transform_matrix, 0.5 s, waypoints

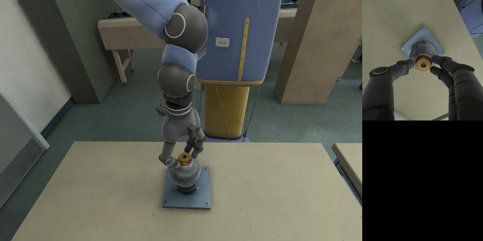R 790 -136 181, -1 -1 -100, -81 59 0, 39, tips 0 -32 176, 15 30 177, -15 30 178. Base. Camera 1139 -41 649, -72 -19 -67, -19 98 -7
matrix: -0.590 -0.807 -0.007 0.790 -0.807 0.590 -0.005 -0.136 0.008 0.003 -1.000 0.181; gripper: 0.039; thumb: 0.000 -0.032 0.176; index: 0.015 0.030 0.177; middle: -0.015 0.030 0.178
base: 0.000 0.000 0.000

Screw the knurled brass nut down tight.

matrix: 0.356 -0.935 -0.009 0.791 -0.935 -0.356 -0.002 -0.135 -0.001 0.010 -1.000 0.181; thumb: 0.000 -0.031 0.176; index: 0.015 0.029 0.177; middle: -0.015 0.030 0.177
